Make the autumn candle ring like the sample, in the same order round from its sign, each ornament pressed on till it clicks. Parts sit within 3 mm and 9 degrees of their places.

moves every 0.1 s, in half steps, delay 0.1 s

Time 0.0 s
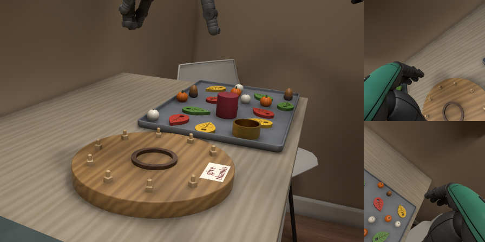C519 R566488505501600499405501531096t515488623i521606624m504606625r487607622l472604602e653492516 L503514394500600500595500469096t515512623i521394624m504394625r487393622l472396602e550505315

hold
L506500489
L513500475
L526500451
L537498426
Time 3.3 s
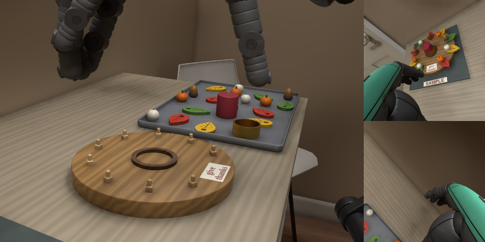C519 R511488471501600500400501508096t515488623i521606624m504606625r487607622l472604602e593492501 L502514316500600500600500492096t515512623i521394624m504394625r487393622l472396602e577496251

hold
hold
E497501
E483509
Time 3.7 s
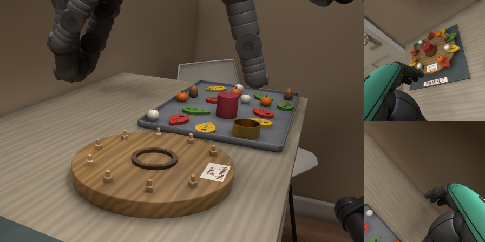C519 R511488470501600500400501508096t515488623i521606624m504606625r487607622l472604602e592492501 L502514316500600500600500492096t515512623i521394624m504394625r487393622l472396602e576496251

E462519
E450525
E457521
hold
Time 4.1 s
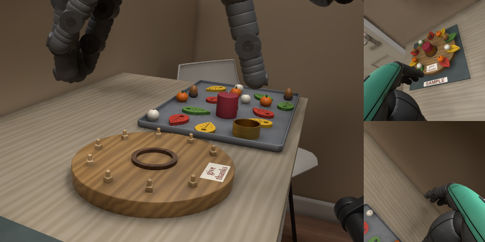C519 R511488470501600500400501508096t515488623i521606624m504606625r487607622l472604602e592492501 L502514315500600500600500492096t515512623i521394624m504394625r487393622l472396602e576496251

hold
hold
hold
hold
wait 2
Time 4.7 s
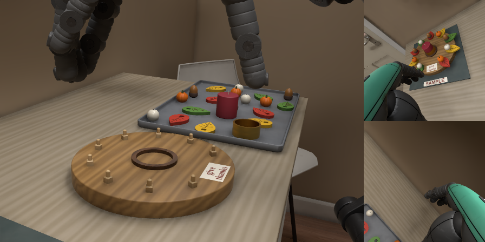C519 R511488470501600500400501508096t515488623i521606624m504606625r487607622l472604602e592492501 L502514315500600500600500492096t515512623i521394624m504394625r487393622l472396602e576496251

Rm500497500
Ri498500500m500480498r500487501l500497502
Ri496500500m500453483r500460494l502476507
Ri495500500m502445459r502440468l506444494
Rm503463455r503451451l507440465
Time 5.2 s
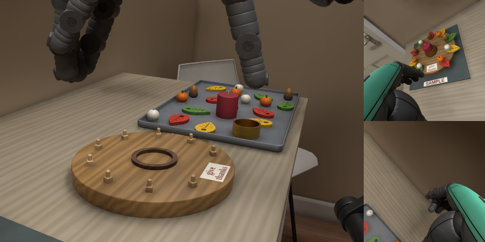C519 R511488470501600500400501508084t515488623i518605624m504568615r487575619l473587609e592492501 L502514315500600500600500492096t515512623i521394624m504394625r487393622l472396602e576496251

Ri498500500m502486469r503478455l504465454
Rl501493468
Rm500500496l500501487
Rt500501500i500499500r500500497l501501495
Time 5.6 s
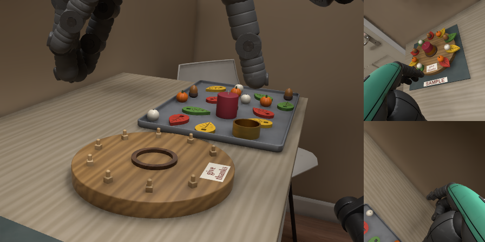C519 R511488470501600500400501508072t515488623i515605624m506543575r490540568l478539563e592492501 L502514315500600500600500492096t515512623i521394624m504394625r487393622l472396602e576496251

R508508503500498500500t500506502i500493502
R517522510500494500500t500511501i500488501
R532538519500490500500t500514500i500485497
R546554527500486500500t500511498i500489494e643414502
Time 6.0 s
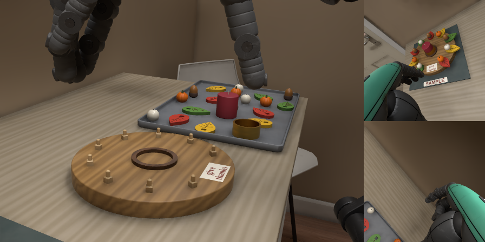C519 R513491472501600500400501505058t515497625i515594626m506544574r490540566l479539560e597491502 L502514315501600500600499492096t515512623i521394624m504394625r487393622l472396602e576496251

R556564531500484500500t500509493i500489487e655400482
R562572535500484500500t500511486i500492487e637418465
R563576537500482500500t501510485i500496492e614450462
R564578539498482501500t500504491i501498495
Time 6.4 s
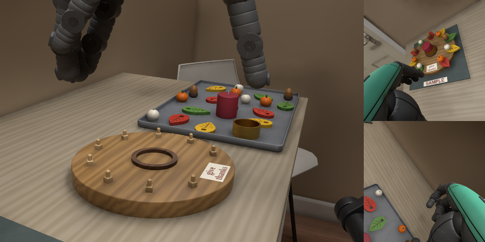C519 R525506478501600501400501493034t516512614i516579611m506544574r490540566l479539560e626474500 L502514315500600500600500492096t515512623i521394624m504394625r487393622l472396602e576496251

R563578539498482501500t499501498i500498499
R563578537500482500500t500507500i501492498m500500498r500501498l500500498
R563576537502480499500t500503499i500498499m500499500r499500500l500500499
R563578537502480499500t501507497i501495498m500500498r500500498l500500498
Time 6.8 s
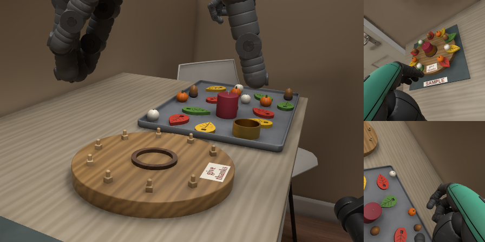C519 R538522486500600500402500479026t516518609i516574608m506544573r490540565l479539559e643470492 L502514315501600500600500492096t515512623i521394624m504394625r487393622l472396602e576496251

R563578537502480499500t500497499i499504500m500500501r500500501l500500501
R565578536502482499500
R565578536499482498500
R563578537499480498500t500498500
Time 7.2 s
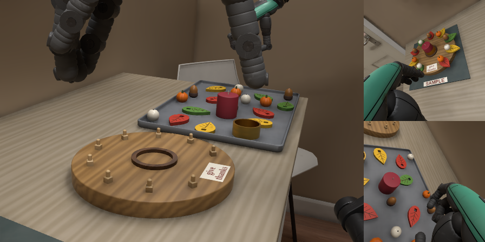C519 R552539494500600500406500466028t516517607i516577608m506544574r490540566l479539559e652473487 L502514315500600500600500492096t515512623i521394624m504394625r487393622l472396602e576496251

R560576536502480499500
R559574534502482499500
R551562529502484499500
R537544522501488497500
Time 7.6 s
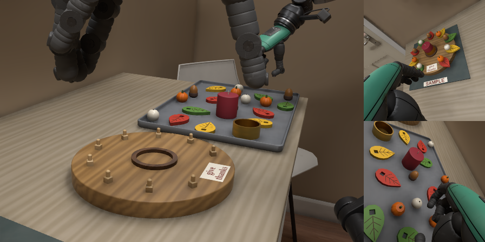C519 R564556501499600500412499453030t516516607i516578608m506544574r490540566l479539560e656479485 L502514315500600500600500492096t515512623i521394624m504394625r487393622l472396602e576496251

R522526512
R508510503500498500500
hold
R500498500
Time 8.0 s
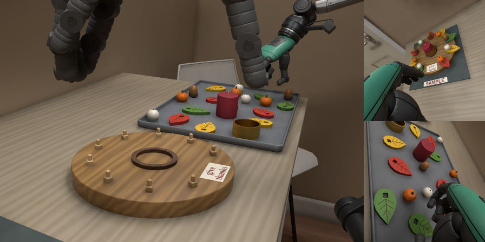C519 R568560503499600500414499450030t516516607i516578608m506544574r490540566l479539560e657481485 L502514315500600500600500492096t515512623i521394624m504394625r487393622l472396602e576496251

hold
hold
R494510502
R488522507500502500500
R486530508498502501500
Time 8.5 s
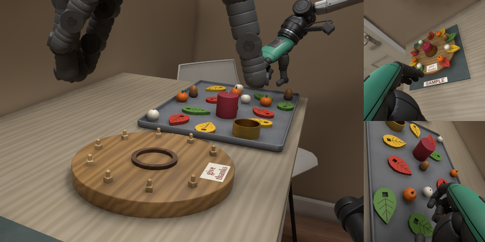C519 R567562504500600500414500450030t516516607i516578608m506544574r490540566l479539560e656481486 L502514315500600500600500492096t515512623i521394624m504394625r487393622l472396602e576496251

R491532504497502499500
R496528502
R501522502
R500512500
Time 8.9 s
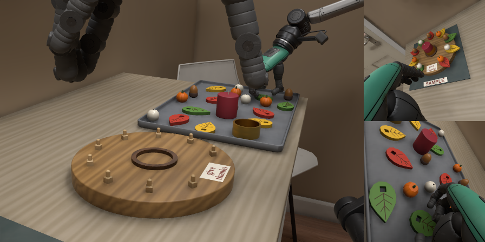C519 R565568505500600498413499451030t516516607i516578608m506544574r490540566l479539560e653483489 L502514316500600500600500492096t515512623i521394624m504394625r487393622l472396602e576496251

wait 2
R500500500
hold
R500502500
R500504500
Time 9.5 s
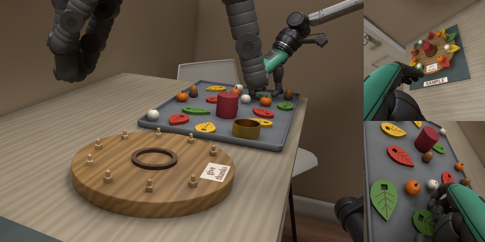C519 R565569505500600499413499451030t516516607i516578608m506544574r490540566l479539560e652484489 L502514315500600500600500492096t515512623i521394624m504394625r487393622l472396602e576496251

R500504500
R500504500
R500504500
R500506500
